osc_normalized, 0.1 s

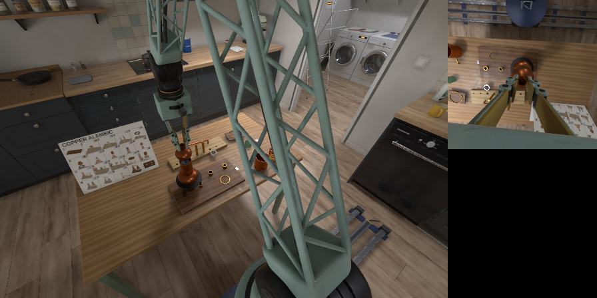R 680 -19 344, 0 0 -100, 9 100 0, 23. Base. Camera 50 165 898, 61 -40 -68, -54 -84 0

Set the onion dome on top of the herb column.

[0.005, -0.003, -0.016, 0.000, 0.000, 0.000, 0.85, 0.000, 0.000, 0.000]
